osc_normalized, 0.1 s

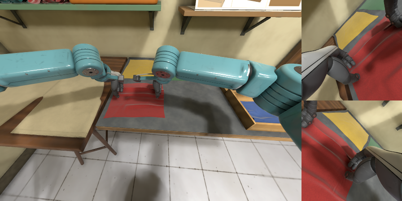R 626 -1 18, -6 0 -100, 100 0 -6, 16, tips 16 34 122, 21 64 124, 4 67 124. L 622 186 19, -5 0 -100, -100 -1 5, 28, tips 15 -26 124, 21 -69 125, 4 -70 125. Base. Head 4 46. Camera 260 6 352, 69 5 -72, 7 -100 0

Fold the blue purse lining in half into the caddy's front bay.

[-0.012, -0.002, -0.002, -0.010, -0.039, 0.006, 0.53, -0.012, -0.113, 0.027, 0.004, 0.062, 0.014, 0.000, 0.029, 0.009, -0.013, 0.004, -0.005, 0.003, -0.029, -0.003, 0.40, 0.000, 0.000, 0.000, 0.000, 0.000, 0.000, 0.000, 0.000, 0.000, 0.000, 0.000, 0.000, 0.000, 0.000]
